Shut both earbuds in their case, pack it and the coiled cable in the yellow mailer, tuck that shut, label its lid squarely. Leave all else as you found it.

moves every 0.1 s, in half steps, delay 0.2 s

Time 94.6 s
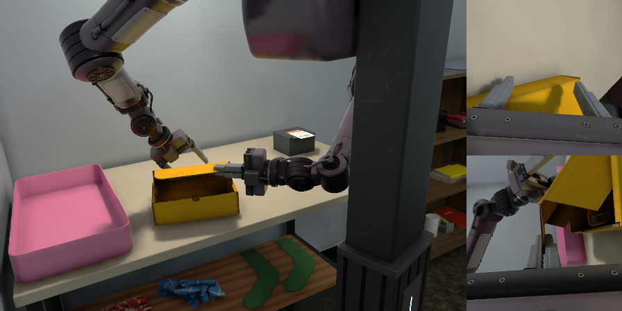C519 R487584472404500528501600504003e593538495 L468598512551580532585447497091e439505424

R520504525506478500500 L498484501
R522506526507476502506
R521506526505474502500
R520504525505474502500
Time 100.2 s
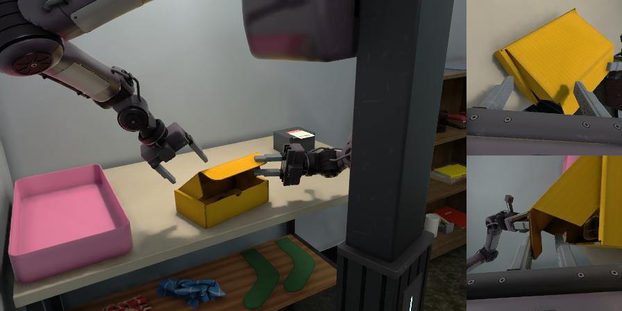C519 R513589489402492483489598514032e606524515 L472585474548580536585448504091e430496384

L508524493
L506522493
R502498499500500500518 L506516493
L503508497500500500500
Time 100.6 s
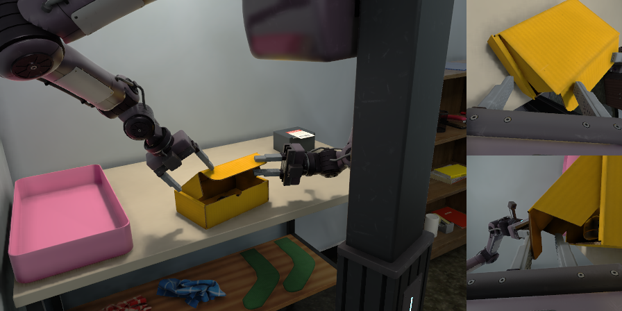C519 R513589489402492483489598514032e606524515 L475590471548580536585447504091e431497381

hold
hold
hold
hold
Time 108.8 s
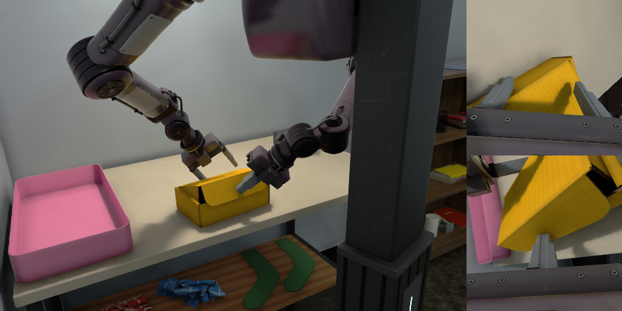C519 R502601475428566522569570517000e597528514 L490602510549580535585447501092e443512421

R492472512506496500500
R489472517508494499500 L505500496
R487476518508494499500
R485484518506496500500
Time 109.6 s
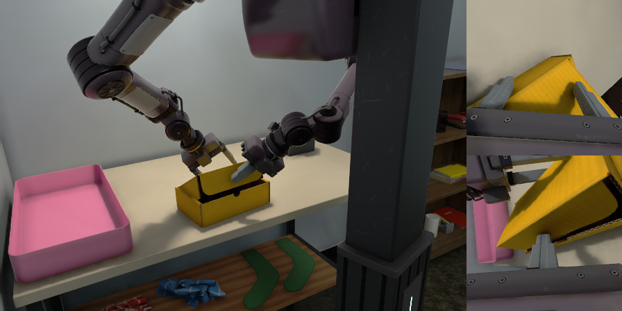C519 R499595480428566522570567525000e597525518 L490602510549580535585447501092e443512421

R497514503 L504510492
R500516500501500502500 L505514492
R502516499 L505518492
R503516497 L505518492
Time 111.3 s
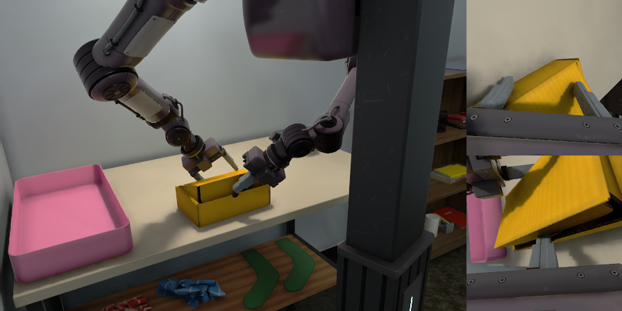C519 R499601478428566522569567526000e596527516 L490606511550579535584446500092e445514422

R507492491 L501524491
R515486490e501500502 L503522490
R526480488 L502518493
R538474494 L500512496
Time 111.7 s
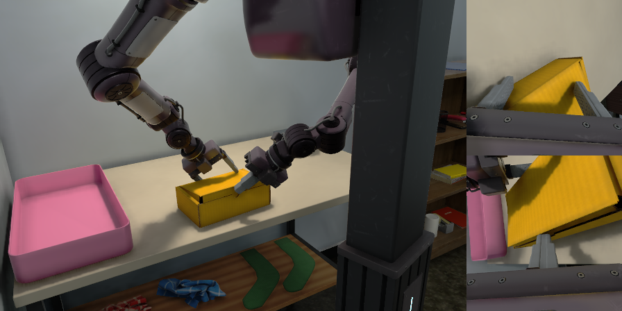C519 R501601477428566522569567526000e596527515 L490608510550579534584446500092e445514423

R551472505
R561470520
R564470534
R565470536
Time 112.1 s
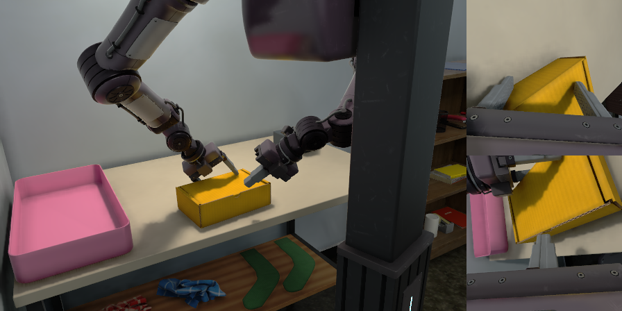C519 R509596476428566522569567526000e601524517 L490609510551579535584446501092e446515423

R559472533
R546480526
R532486516
R515492507
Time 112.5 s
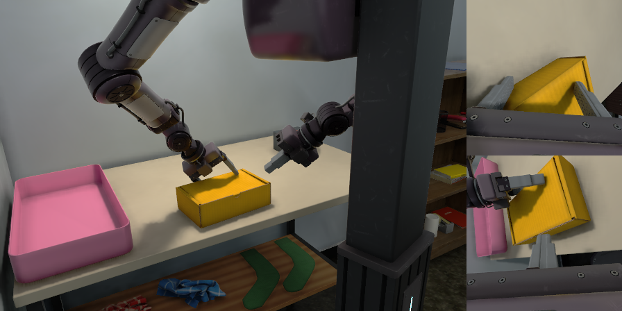C519 R522589484428566522569567526000e613513523 L490610510551579534584446501092e446515423

hold
hold
L500512496
L500514496
hold
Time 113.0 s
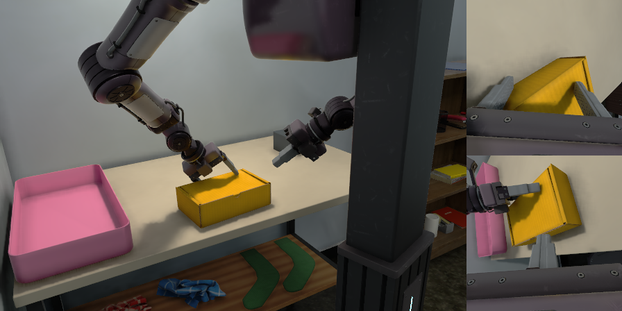C519 R527587486428566522569567526000e617509524 L491610510551579534584446501092e446515423

hold
L497504499
R500500500 L495490504
L494474507
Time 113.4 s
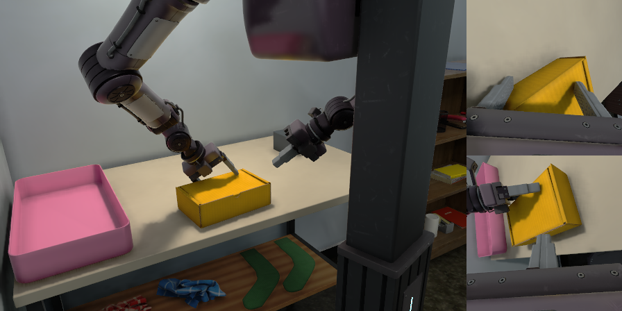C519 R527587486428566522569567526000e617509524 L491610510551579535584445501092e446515423

L494456507
L495440504
L495430504
L497442503
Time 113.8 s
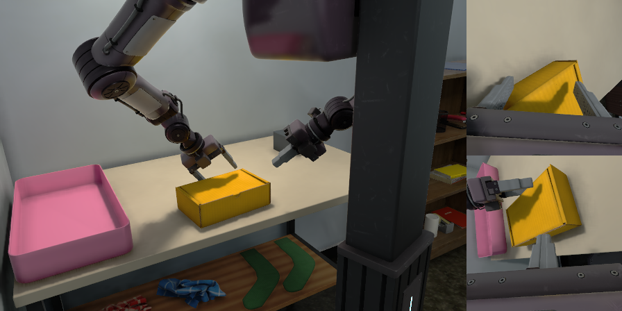C519 R527588486428566522569567526000e617509524 L489603512549580534585447502091e444513422

L498460501
L500480500
hold
hold
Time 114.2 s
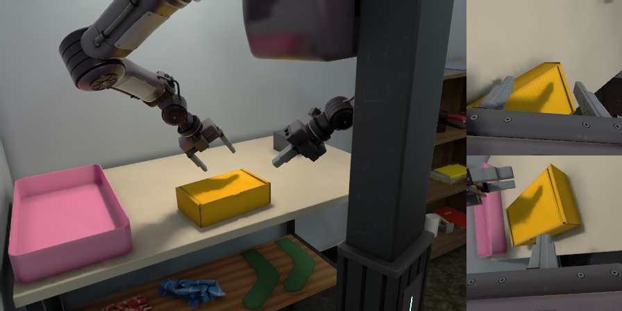C519 R527588486428566522569567526000e617509524 L489592513549580534585447502091e440508421

hold
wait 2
R509502512501506502528e498496505
R516504530499512503500
R525506555500518504500
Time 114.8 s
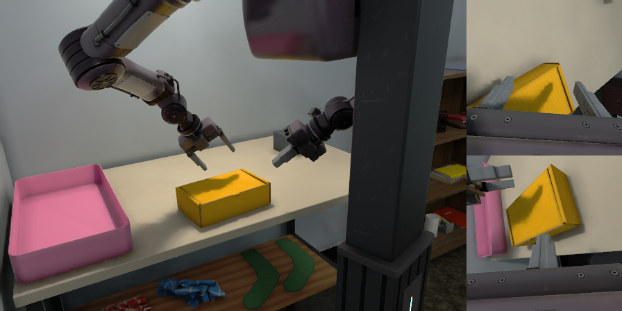C519 R527588487428566522569568525000e617509524 L489592513549580534585447502091e440508421

R536510578501526508500
R545512592500532511500
R549512603499534513500
R551512607499534515500
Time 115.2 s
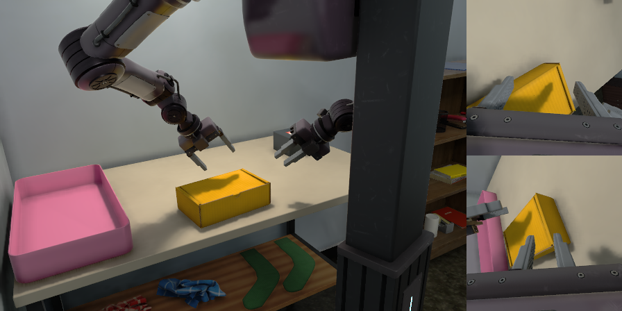C519 R533590501429562534569571513028e619505525 L489592513549580534585447502091e440508421

R549512608500534517500e505484507
R550512605500534517500
R551512607501534519500
R552512605501534519500
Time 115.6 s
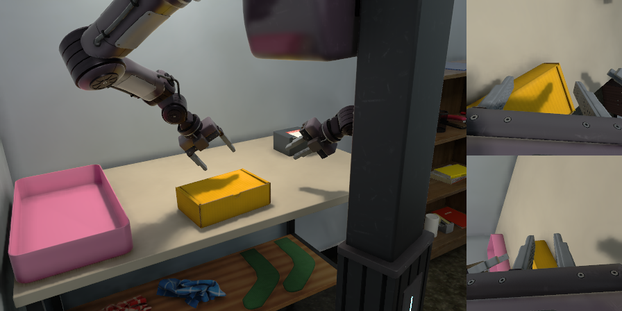C519 R545593525433554551561579496028e623500526 L489592513549580534585447502091e440508421

R550510605501534521500
R552510605501532521500
R552512605502532523500
R552510605505530524500e484522497
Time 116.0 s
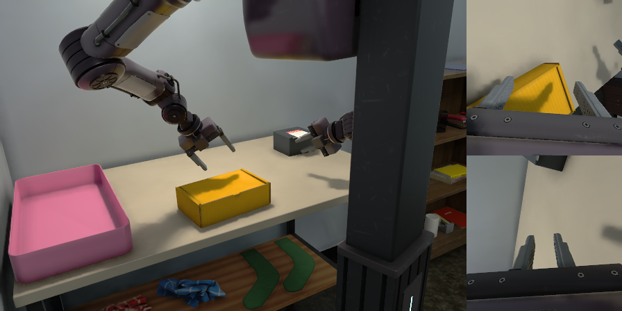C519 R556596549441544568545588482028e624500525 L489592513549580534585447502091e440508421

R550510601504528522500
R544508595504526522500
R539508577503522520500
R528504553501516515500
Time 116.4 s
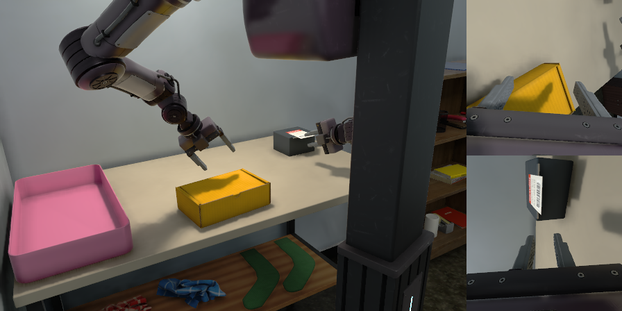C519 R567598573450532581524594477028e621504524 L489592513549580534585447502091e440508421

R518502532501510508500
R509500514501506504500
hold
hold
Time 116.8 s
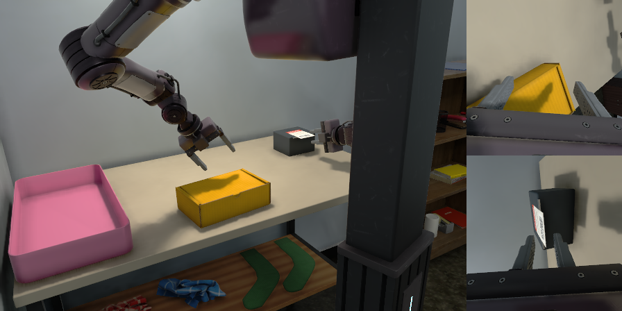C519 R573599584456526586512596477028e619509522 L489592513549580534585447502091e440508421

hold
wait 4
R493500509
R485502523500500500494
R482500526
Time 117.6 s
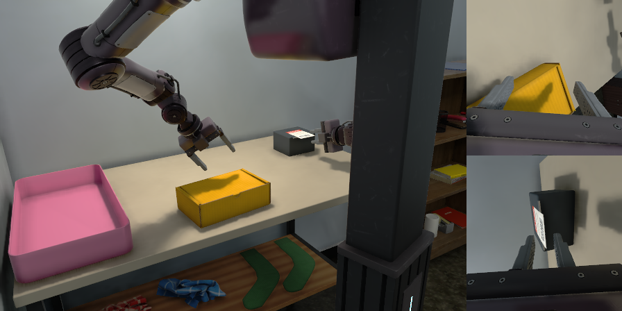C519 R573599584457526586512597477028e619509522 L489592513549580534585447502091e440508421

R484500525
R485498523
R487498518500500500497
R495498508
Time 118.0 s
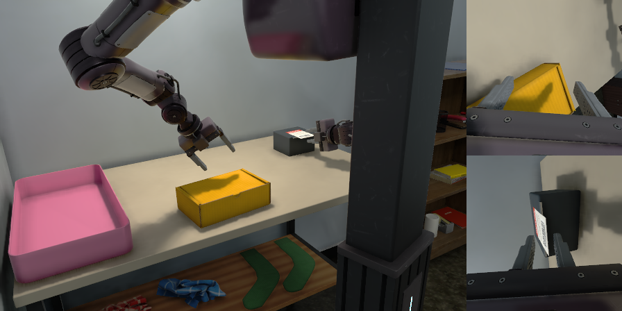C519 R570600590457526586512596477023e617510523 L489592513549580534585447502091e440508421

hold
hold
R501498497500500500494
hold
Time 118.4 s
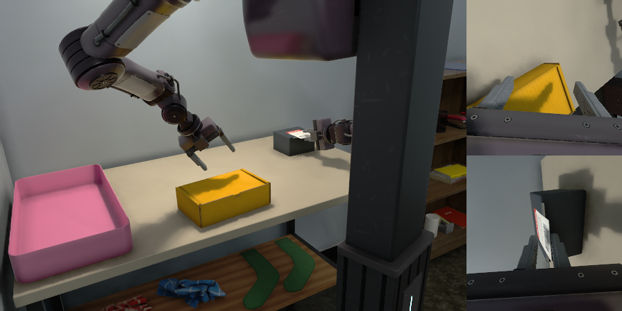C519 R568600593457526586512596476020e616510523 L489592513549580534585447502091e440508421

R501498497502500499495
hold
R499496496500500500497
R499496498
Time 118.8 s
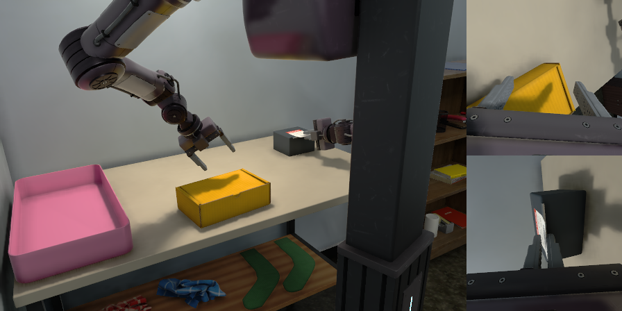C519 R568600593457526586512597477007e616511523 L489592513549580534585447502091e440508421

hold
hold
R500488496 L495498481493494505497
R504474492 L490500461482486509500
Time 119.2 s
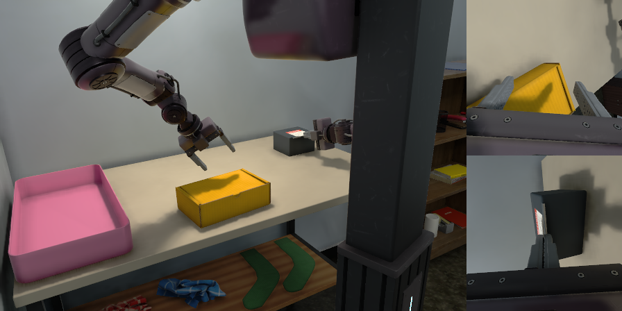C519 R568600593457526586512597477000e616510523 L489592513549580534585447502091e440508421

R506458487 L483502438471476515500
R506450476500498500500e523456517 L478502418463468522500
R495444470499490498500 L475502409460464525500e487484494
R481448460497480497500 L476502413465464526497
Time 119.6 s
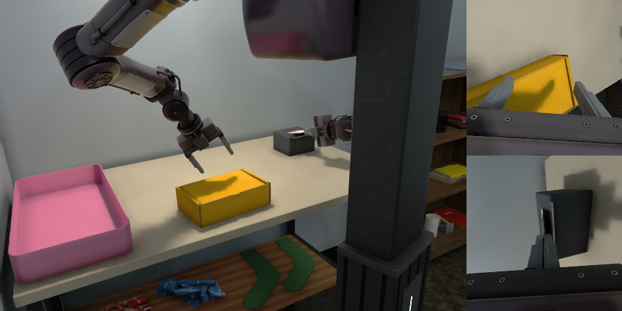C519 R569595592457526586512596476000e619506525 L486592506540587528587454517091e438507418

R458456443496472495500 L480500435474472521500
R439464427496466495500 L488500457481482513497
R436476426497466497500 L494500479490490508500
R442488430497466497500 L498500490497498503497
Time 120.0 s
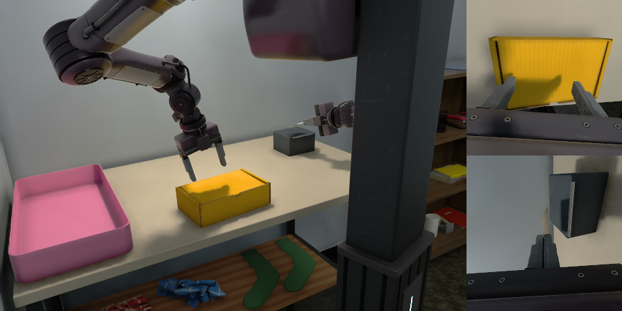C519 R565585583446530579518596476000e625494527 L481592488518597513585478548085e436505416

R441496428496462495500
R440496424496458495500 L501498497500500500497
R435498417497454497500
R432500410497454497500 L499500498502500499497
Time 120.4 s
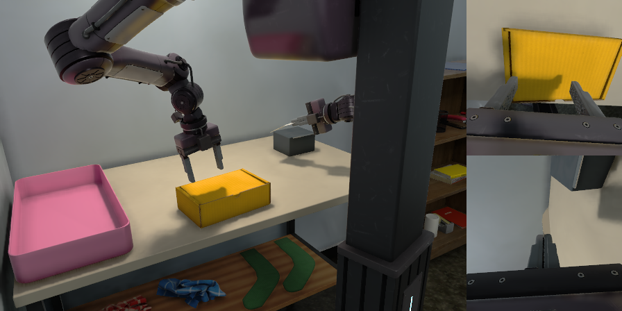C519 R551581568429534561527594479000e627489528 L481593486514599509584483552079e436505417

R426500404497454499500 L499500498
R422500399497454499500e481506513 L499498496500500500497
R422500399498454501500 L501498497
R426500399499454503500 L501500497500500500497
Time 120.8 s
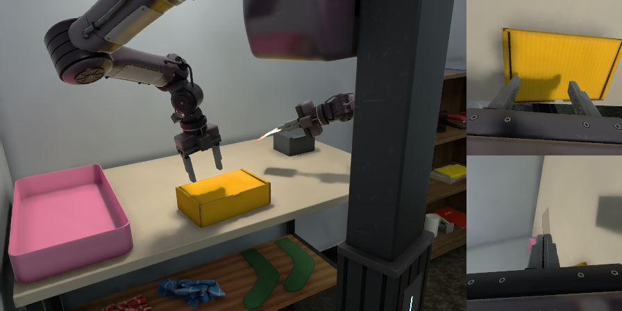C519 R536582549413537533535593488000e627488529 L481593486514598510583483552073e436505416

R431500402497454503500 L499500498
R434500409498454505500 L499498498500500500497
R441502417498454507500 L501498497
R448502423498456507500 L501498497500500500497
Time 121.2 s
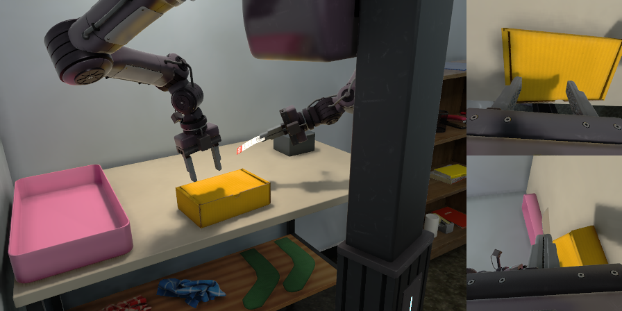C519 R519582527406535500535593499000e621491531 L480593486514599509583483553067e436505417

R453506430500462504500e449522517
R455510431500468504500e444526515 L499500498500500500497
R456518433500472504500
R459528436500474504500 L500500496500500500497
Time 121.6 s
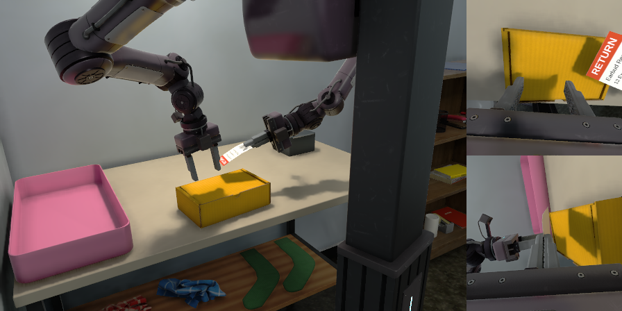C519 R507583510410531469530595508000e612497535 L481592486514599509583483553061e436505417

R471530455498478505500 L500498496
R484526474500484504500 L500498496502500499497
R495514487501490502500
L501498497500500500497
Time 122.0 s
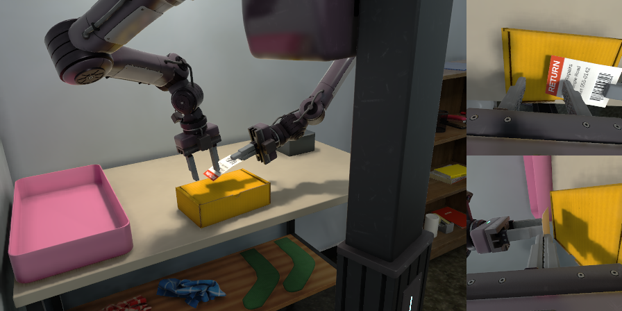C519 R498588498417526452523596513000e600505535 L480593486514599509583483553055e436505417

hold
L502498499500500500497
hold
L499500498500500500497
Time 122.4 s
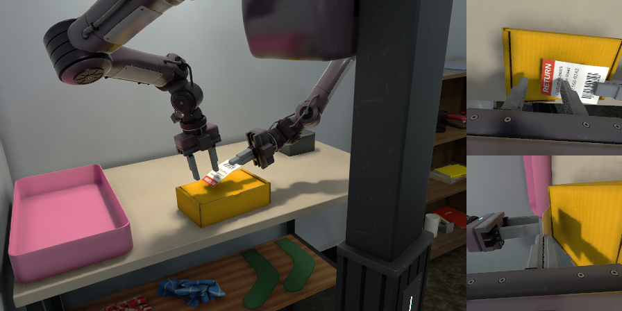C519 R497590496419526448522597514000e597506535 L481593486515598509583483553049e436505416

hold
L501498497500500500497
L501498497
L499498498500500500497
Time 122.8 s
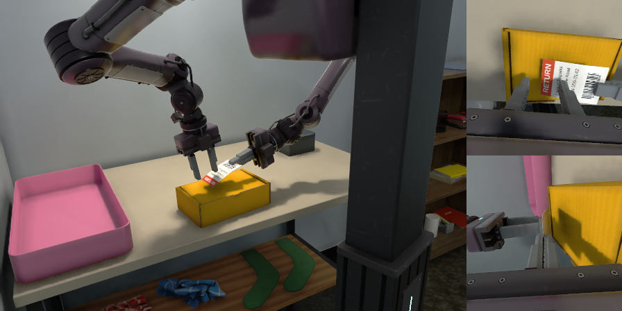C519 R497590496419526448522597514000e597506535 L480593486515598509583483553043e436505417

hold
L501500497500500500497
hold
L501500497501500502497
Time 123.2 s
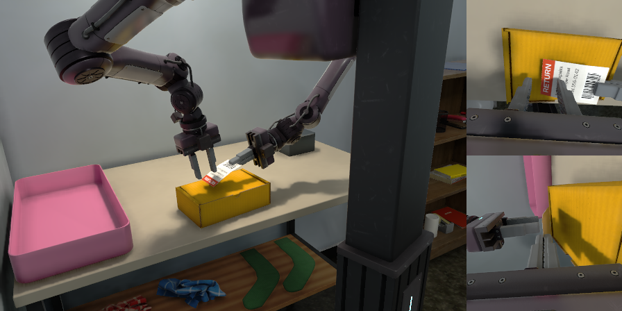C519 R497590496419526448522597514000e597506535 L480593486515598509583483553037e436505417

hold
L501498497502500499497
hold
L499498496500500500497
